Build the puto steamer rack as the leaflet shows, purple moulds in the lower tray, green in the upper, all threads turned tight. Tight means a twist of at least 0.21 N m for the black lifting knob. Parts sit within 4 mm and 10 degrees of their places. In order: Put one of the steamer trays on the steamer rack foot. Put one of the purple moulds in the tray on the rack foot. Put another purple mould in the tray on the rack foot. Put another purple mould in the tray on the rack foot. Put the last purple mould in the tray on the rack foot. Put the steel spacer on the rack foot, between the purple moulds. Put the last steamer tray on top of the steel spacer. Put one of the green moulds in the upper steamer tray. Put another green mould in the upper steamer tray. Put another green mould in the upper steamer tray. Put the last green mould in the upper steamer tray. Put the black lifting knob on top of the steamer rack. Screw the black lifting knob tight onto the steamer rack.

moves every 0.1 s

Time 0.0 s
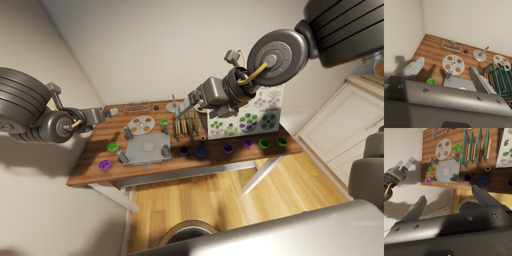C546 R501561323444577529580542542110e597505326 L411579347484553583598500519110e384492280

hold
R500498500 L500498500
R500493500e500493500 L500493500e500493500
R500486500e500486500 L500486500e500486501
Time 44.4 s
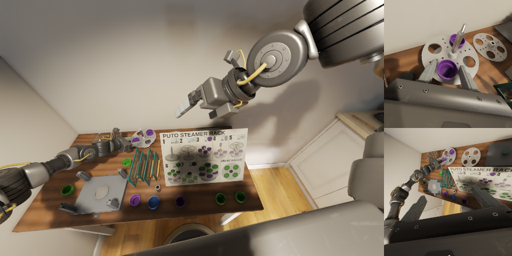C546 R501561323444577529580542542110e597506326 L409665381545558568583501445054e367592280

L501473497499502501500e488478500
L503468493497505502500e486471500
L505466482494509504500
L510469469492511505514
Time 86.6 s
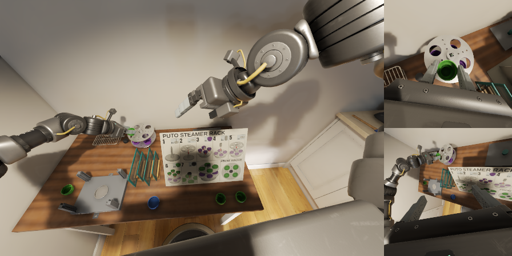C546 R501561323444577529580542542110e597505326 L409643382537575555583499445045e364571287

L499506501
hold
L500500500
hold
hold
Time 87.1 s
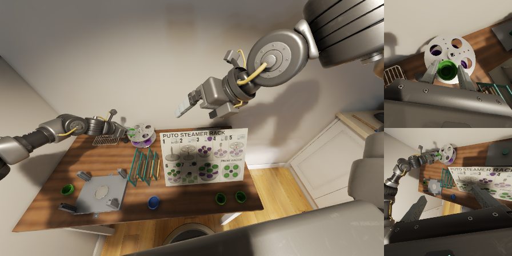C546 R501561323444577529580542542110e597505326 L409644382537574556584500445045e364572287

hold
L500506500
L501512500
L501516500
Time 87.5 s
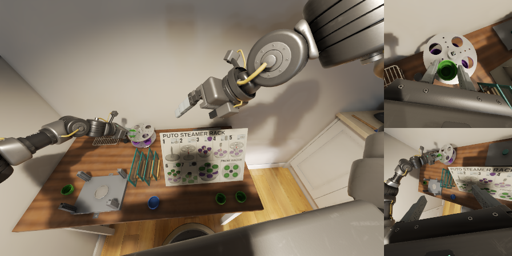C546 R501561323444577529580542542110e597505326 L410647382537574556584500445045e365574287

L500515500
L500510500
L500506499500500501509
hold
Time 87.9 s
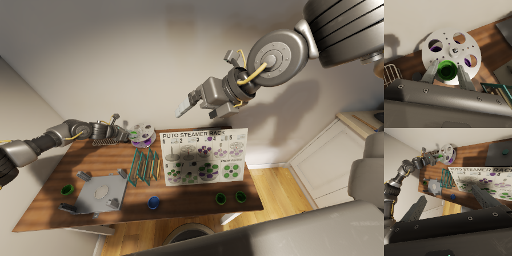C546 R501561323444577529580542542110e597505326 L409651382536575556584500445046e366576288

hold
hold
hold
hold
L500491500
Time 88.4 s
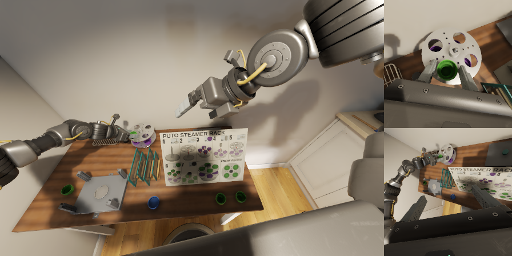C546 R501561323444577529580542542110e597505326 L410651382536575556584500445054e366576288

L501482500
L504470498501502499500
L509461494502504499500
L518457487502506498500
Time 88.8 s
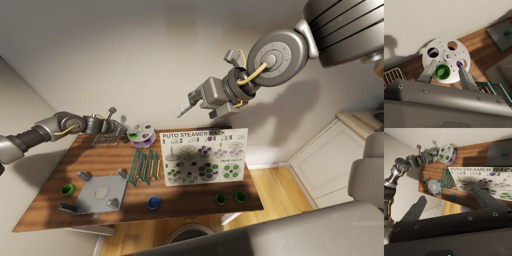C547 R501561323444577529580542542110e597505326 L412637380539573556582501442054e363571286

L529459481502507498513
L533462477502507498500
L536463475502508498500
L537466474503508498500e495486496
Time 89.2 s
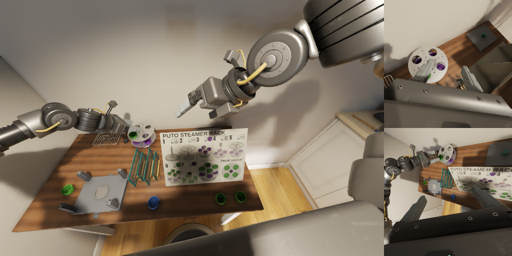C546 R501561323444577529580542542110e597506326 L427621370547570554575501434067e359564283

L540468473503508497500e496486497
L541472472502508497500
L543475471502508497500
L544479470502508497500
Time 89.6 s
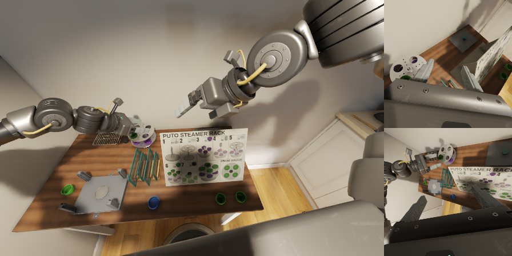C546 R501561323444577529580542542110e597506326 L444609358556566551567501426067e358559283

L545483470502508497500
L547488470502508497500
L548491471502508497500
L549495472501508497500
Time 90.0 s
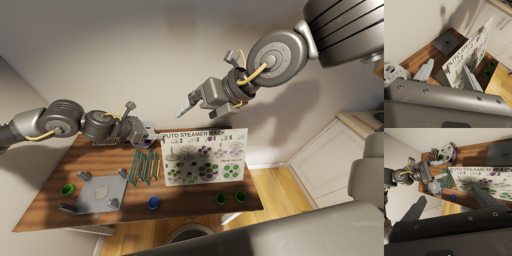C546 R501561323444577529580542542110e597506326 L465605346564562546558501419067e362560288

L551498475501508497500e523504524
L552501477501506498500e529505528
L551503479501504498500e533507528
L551507479e539511529
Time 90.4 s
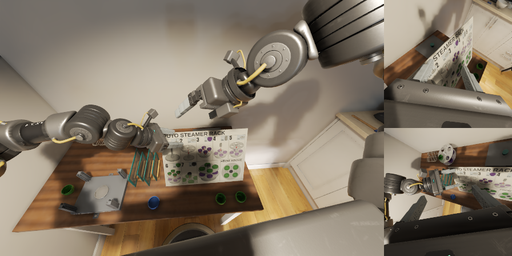C546 R501561323444577529580542542110e597506326 L487606336569559541551500414067e374562299

L549513479500502499500e540513528
L546519477
L543522476501501500500
L539528472501501499500
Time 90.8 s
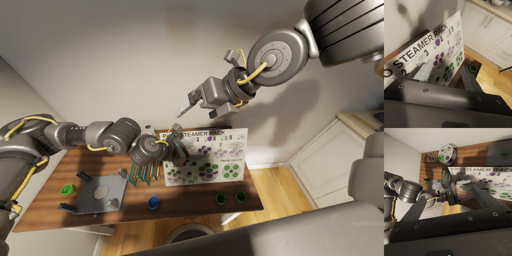C546 R501560323444577529580542542110e596505326 L507614326570559540550500413067e392569310

L534532470500502499500
L528535469
L523537469501501500500
L520540470501501499500
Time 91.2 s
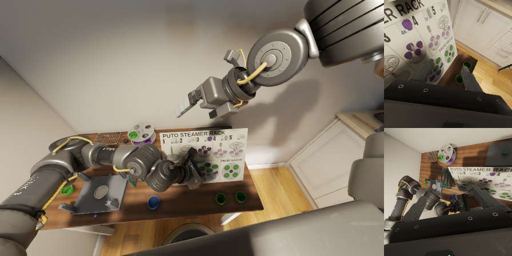C546 R501560323444577529580542542110e597505326 L518629313571558539548500412067e405590309

L519543471500501499500e508565464
L518544472500502499500e507561459
L518544472e508557455
L519543475501501499500
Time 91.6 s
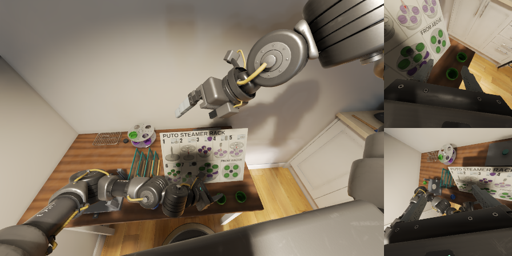C546 R501561323444577529580542542110e597506326 L527648301573558537546500411067e409616292

L519539480501501499500
L514534487
L508527493
L503516498
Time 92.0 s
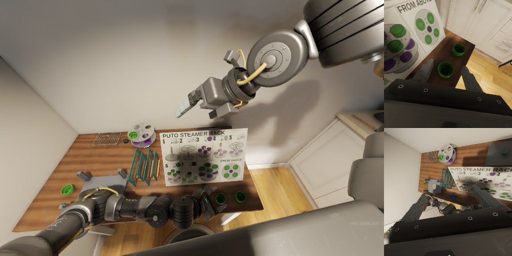C546 R501561323444577529580542542110e596505326 L532662296573557537545500411067e414628280

L501508499
hold
L500500500
hold
hold
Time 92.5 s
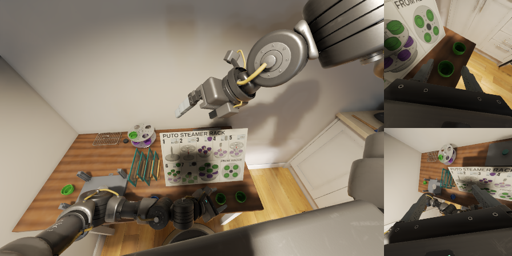C546 R501561323444577529580542542110e597505326 L532663296573557537545500411067e414629279

L504506502500501500500
L508513504
L509517505
L507519504
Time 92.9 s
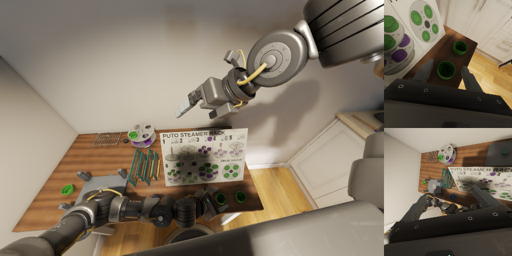C546 R501561323444577529580542542110e597505326 L535668298574557537545500410067e417630279

L505514502
L502507500
L499502500
hold
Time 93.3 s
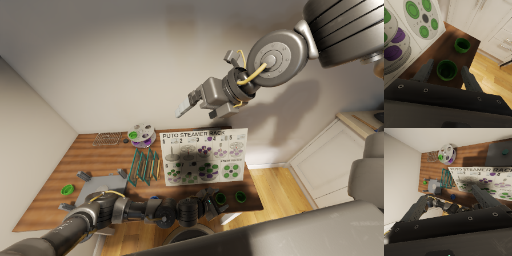C546 R501561323444577529580542542110e597505326 L536672298574557537545500410067e418631278

hold
L500500500500500500477
hold
hold
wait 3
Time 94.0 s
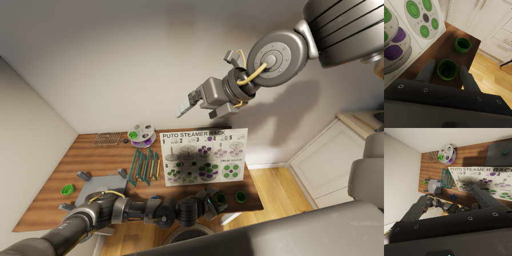C546 R501561323444577529580542542110e597505326 L536672298574557537545500410054e418631278

hold
hold
L500498500
L500492500
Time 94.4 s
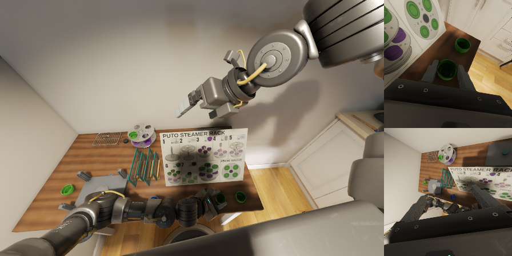C546 R501561323444577529580542542110e597506326 L536671298574557537545500410046e418631278

L500484500
L498472501500499500500
L494461502500498500500
L487455505500497500500
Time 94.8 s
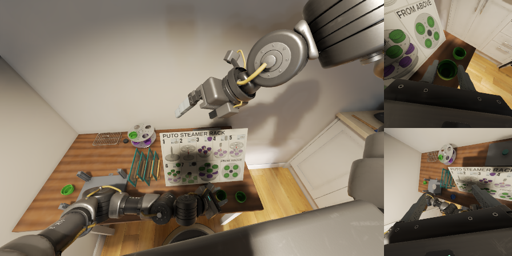C546 R501561323444577529580542542110e596506326 L534658299573557538546500411046e417628281

L480454510500497500500
L471461514500497500500
L462469518500497500500
L456479521500497500500
